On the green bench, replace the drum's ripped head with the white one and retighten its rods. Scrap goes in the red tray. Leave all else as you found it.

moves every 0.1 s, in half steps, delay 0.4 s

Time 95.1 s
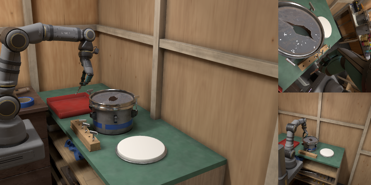C518 R436597562465592516543531415001t513531604i520545606m505546605e380539525

R487586494476542458500
R494570498484528472500
R498546499
hold
hold
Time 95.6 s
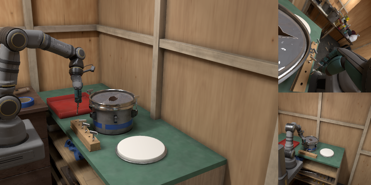C518 R433616557502600499507499400001t513531604i520545606m505546605e381540528

R501500498
Rt501509497
hold
hold
R502504501496500499500
R502508501492500498500
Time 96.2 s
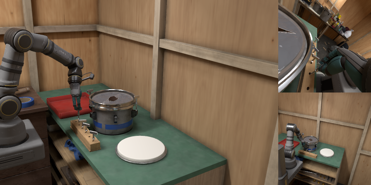C518 R432622557508600495501495400002t513531604i520545606m505546605e383541531

R502516501489500496500
R501522498490500497500
R503532497497500501500
R505538491507500504500
R507542490512500508500
R508538488514500509500t500507498i499496498
R505528491t500502499i500498499m500499499
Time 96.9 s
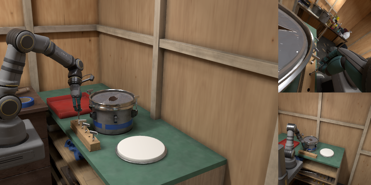C518 R432625557510599490501490401002t513531604i520545606m505546605e385542533

R504514495507500504500t500499500i500501500m500501500
Rt500499500i500502500m500502500
Rt500499500i500502500m500502500
Rt500498500i500503500m500502500
Rt500497500i500503500m500503500
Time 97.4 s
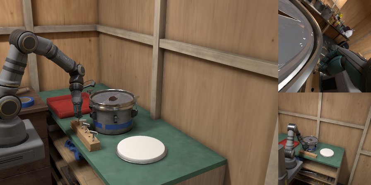C518 R433632556506600496501496400003t512530604i520545605m505546605e387543533

Ri500505500m500503500
Rt500499500m500503500
hold
hold
hold
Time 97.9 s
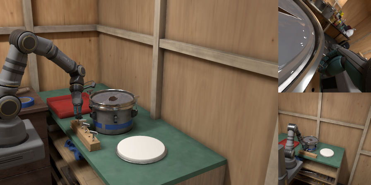C518 R433632556505600497501497400010t512527604i520549605m505550605e387543533

R501478498
R503454499500498500500t500499500i500501500m500501500
R508420494500486500500
R520394492501470498500
R545374489501452498500
R576366491499440496500
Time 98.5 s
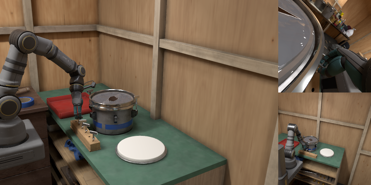C518 R433631556505600497501497400013t512527604i520552605m505552605e386542532

R611376496499434497500
R639396505499432496500
R660424514499432496500
R673448518499434496500
R679474524499436496500e582526525
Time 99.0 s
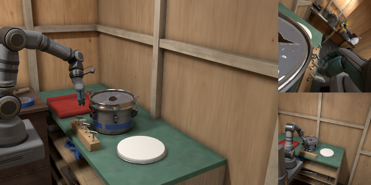C518 R441609554507600500527498404015t512526604i520553605m505553605e377539524

R680494529499440496500
R670512532500442494500
R654524531500448494500
R615536527502460494500
R576540518501474496500
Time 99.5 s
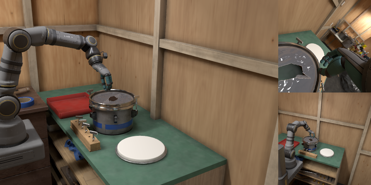C518 R473596558507600502566497425015t512526604i520553605m505553605e389542528

R541534511
hold
hold
hold
hold
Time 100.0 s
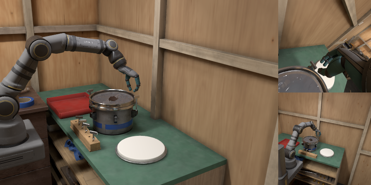C518 R498602563508600504585495448015t512526604i520553605m505553605e403550532

hold
R500512500
R500524500
R502534501500498500500
R503536499500494500500
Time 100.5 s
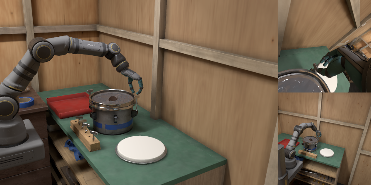C518 R499603563509599505586495449015t512526604i520553605m505553605e404550532

R503526499500476500500
R503514497500454500500
R503504497500436500500
R504500495502426501500
R506498496502424501500
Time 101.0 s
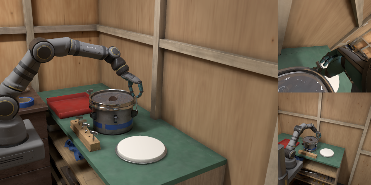C518 R499608563509599505587495452015t512526604i520553605m505553605e404551532

R506498496502424501500
R506498496501424498500i500499500
R506500496501424498500t499501500
R508500496501424498500
R509500499500424500500e545534426
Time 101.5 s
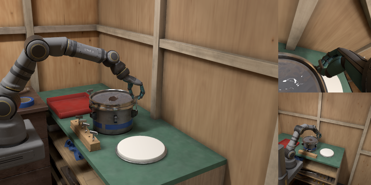C518 R500609563505600508600495497016t513525604i520554606m505553605e402548523

R509498499502424501500t494503499i500497499
R509498499502424501500
R507498498502424501500t494504499i500497499
R506498500502428501500i501500500
R504500501502446501500i500501500
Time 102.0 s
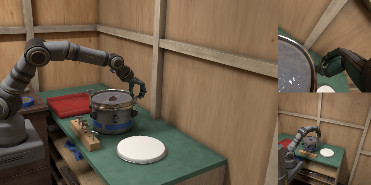C518 R500609563501600509588495547017t515524605i520554606m505553605e409552511

Rt499502500
hold
Rt500501500
Rt501501500
hold
